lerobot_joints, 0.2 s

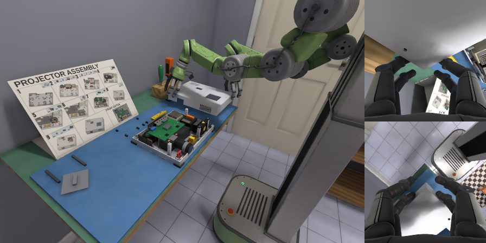R joints -16 -42 80 67 108 155 -8, 358 -144 88, -15 -15 -98, -72 69 0, 40, tips 18 -28 147, 18 28 147, -18 31 147, -18 -30 147. L joints -20 21 39 40 15 -110 10, 647 85 96, 26 27 -93, -72 69 0, 44, tips 18 29 147, 18 -31 147, -18 -28 146, -18 28 147. Torso joints 718. Base. Camera 94 865 506, 43 -73 -53, -84 -54 6
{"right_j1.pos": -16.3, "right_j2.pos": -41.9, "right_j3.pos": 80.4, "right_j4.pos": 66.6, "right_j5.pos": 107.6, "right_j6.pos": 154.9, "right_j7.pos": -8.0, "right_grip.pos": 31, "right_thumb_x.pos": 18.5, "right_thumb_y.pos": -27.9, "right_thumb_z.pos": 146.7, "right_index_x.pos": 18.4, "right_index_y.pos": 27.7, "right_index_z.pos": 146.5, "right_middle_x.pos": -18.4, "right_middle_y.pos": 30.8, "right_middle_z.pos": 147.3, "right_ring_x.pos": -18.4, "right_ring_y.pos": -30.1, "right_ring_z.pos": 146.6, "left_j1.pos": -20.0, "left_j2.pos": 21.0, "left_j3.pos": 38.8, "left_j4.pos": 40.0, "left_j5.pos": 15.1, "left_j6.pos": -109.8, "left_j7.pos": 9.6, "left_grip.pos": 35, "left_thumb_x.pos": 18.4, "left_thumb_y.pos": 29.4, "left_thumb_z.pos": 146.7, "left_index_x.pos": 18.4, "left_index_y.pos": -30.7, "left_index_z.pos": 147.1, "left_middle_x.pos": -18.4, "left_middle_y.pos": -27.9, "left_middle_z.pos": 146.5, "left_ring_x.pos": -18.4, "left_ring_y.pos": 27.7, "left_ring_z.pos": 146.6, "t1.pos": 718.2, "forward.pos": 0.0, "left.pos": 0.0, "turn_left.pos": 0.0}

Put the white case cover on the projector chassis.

{"right_j1.pos": -16.3, "right_j2.pos": -43.7, "right_j3.pos": 85.9, "right_j4.pos": 64.3, "right_j5.pos": 105.3, "right_j6.pos": 157.7, "right_j7.pos": -10.2, "right_grip.pos": 31, "right_thumb_x.pos": 18.5, "right_thumb_y.pos": -27.9, "right_thumb_z.pos": 146.7, "right_index_x.pos": 18.4, "right_index_y.pos": 27.7, "right_index_z.pos": 146.5, "right_middle_x.pos": -18.4, "right_middle_y.pos": 17.0, "right_middle_z.pos": 143.3, "right_ring_x.pos": -18.4, "right_ring_y.pos": -23.0, "right_ring_z.pos": 145.6, "left_j1.pos": -20.0, "left_j2.pos": 20.2, "left_j3.pos": 41.4, "left_j4.pos": 40.6, "left_j5.pos": 17.2, "left_j6.pos": -113.1, "left_j7.pos": 10.1, "left_grip.pos": 23, "left_thumb_x.pos": 18.5, "left_thumb_y.pos": 26.0, "left_thumb_z.pos": 145.9, "left_index_x.pos": 18.4, "left_index_y.pos": -16.7, "left_index_z.pos": 143.1, "left_middle_x.pos": -18.4, "left_middle_y.pos": -28.2, "left_middle_z.pos": 146.5, "left_ring_x.pos": -18.4, "left_ring_y.pos": 27.6, "left_ring_z.pos": 146.7, "t1.pos": 718.4, "forward.pos": 0.0, "left.pos": 0.0, "turn_left.pos": 0.0}
